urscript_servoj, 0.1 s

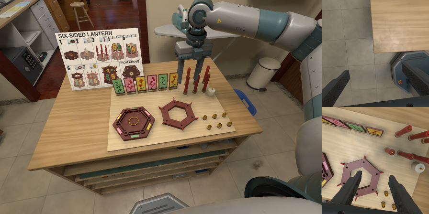R joints 94 48 -86 107 -86 95 -120, 583 -258 172, 0 1 -100, 0 -100 -1, 66. L joints -9 113 14 127 110 -79 40, 409 443 229, 0 0 -100, 0 -100 0, 128. Torso joints 660. Base. Head -14 50. Camera 129 -18 580, 62 -16 -77, -25 -97 0
servoj([1.6331, 0.8304, -1.5006, 1.8710, -1.4962, 1.6603, -2.0974]) # right
rq_move(123) # right
servoj([-0.1654, 1.9661, 0.2397, 2.2162, 1.9215, -1.3836, 0.6941]) # left
rq_move(0) # left
set_torso([0.660])
set_base([0.000, 0.000, 0.0000])
set_head([-0.2495, 0.8786])

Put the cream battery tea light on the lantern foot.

servoj([1.5811, 0.9403, -1.5103, 1.8480, -1.5478, 1.6303, -2.2332]) # right
servoj([-0.1667, 1.9676, 0.2404, 2.2163, 1.9212, -1.3831, 0.6948]) # left
set_base([0.000, 0.000, 0.0003])
